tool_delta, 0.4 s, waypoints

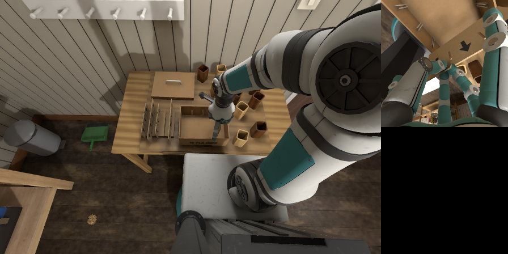R 134 675 348, 8 100 0, 100 -8 -2, 0, tips 0 -6 145, 90 -29 146, 6 7 147, -6 7 148, -89 -29 145. Base. Camera 903, 0 91 42, 100 0 0

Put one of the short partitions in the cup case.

R500499506498501500509t500518488i499500500m487482486r514483486l500500500 B500500500
